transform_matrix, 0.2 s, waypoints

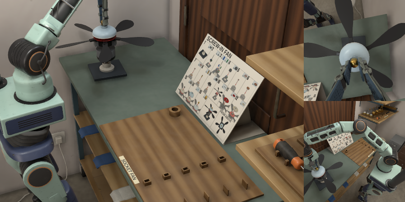R 488 413 275, 0 0 -100, 3 100 0, 22. Base. Camera -299 -1432 1122, 41 73 -54, 87 -49 -1
matrix: -1.000 0.030 0.004 0.488 0.030 1.000 0.000 0.413 -0.004 0.000 -1.000 0.275; gripper: 0.022
base: 0.000 0.000 0.000

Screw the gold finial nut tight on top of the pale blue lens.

matrix: -0.869 0.494 0.003 0.488 0.494 0.869 -0.001 0.412 -0.004 0.001 -1.000 0.275; gripper: 0.000
